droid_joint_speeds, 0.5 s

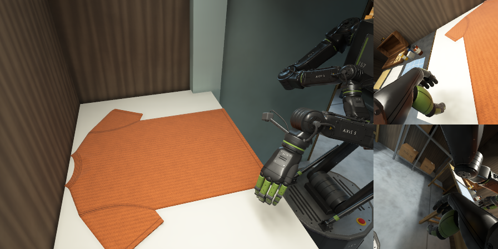R joints 50 5 -77 125 34 -80 29, 254 159 215, 7 13 -99, 27 95 14, 39, tips 15 20 125, 21 74 126, 4 73 126, -13 74 122, -28 76 109. L joints 65 23 -37 55 20 -79 43, 694 321 224, -1 -1 -100, -86 -51 1, 52, tips 15 -13 125, 21 -80 125, 4 -80 125, -12 -81 122, -27 -83 109. Torso joints 403. Base. Camera 1026 724 800, -19 -78 -59, -97 24 -1

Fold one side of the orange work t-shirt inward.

[0.16, -0.23, -0.06, -0.21, 0.24, 0.02, -0.04, 0.60, 0.000, 0.000, 0.000, 0.000, 0.000, 0.000, 0.000, 0.000, 0.000, 0.000, 0.000, 0.000, 0.000, 0.000, 0.000, 0.11, -0.09, -0.01, -0.29, -0.04, 0.12, -0.01, 0.46, 0.000, 0.000, 0.000, 0.000, 0.000, 0.000, 0.000, 0.000, 0.000, 0.000, 0.000, 0.000, 0.000, 0.000, 0.000, 0.000, 0.000, 0.000, 0.000]
